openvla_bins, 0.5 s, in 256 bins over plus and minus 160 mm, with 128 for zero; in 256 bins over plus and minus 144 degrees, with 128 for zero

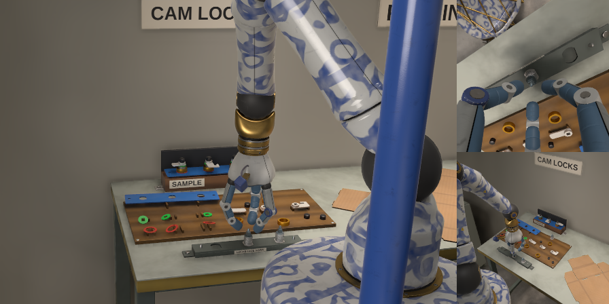R 41 138 1343, -4 94 33, -71 -26 66, 27, tips 0 -22 146, 19 11 146, -19 10 147. Base. Camera 621, 3 -94 -33

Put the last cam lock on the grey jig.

135 88 207 128 128 128 51 128 128 128 128 128 128 128 128 128 128 128 128
